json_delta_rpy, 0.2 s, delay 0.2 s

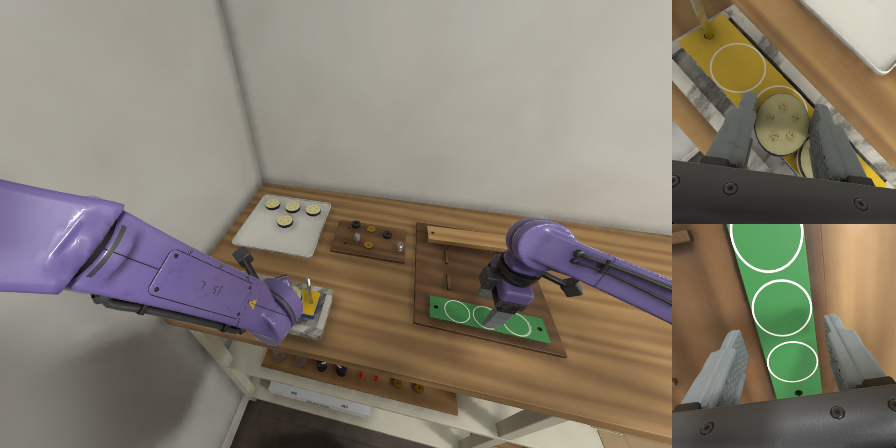R 405 -357 927, 0 -1 -100, -96 29 0, 66. L 459 137 956, 65 27 -71, 38 -92 0, 46. Base. Head -3 43. Camera 132 -5 1448, 73 -4 -68, -5 -100 0

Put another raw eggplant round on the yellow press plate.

{"left": {"position": {"x": 0.8, "y": 0.6, "z": -4.7}, "grip": 0.48}}
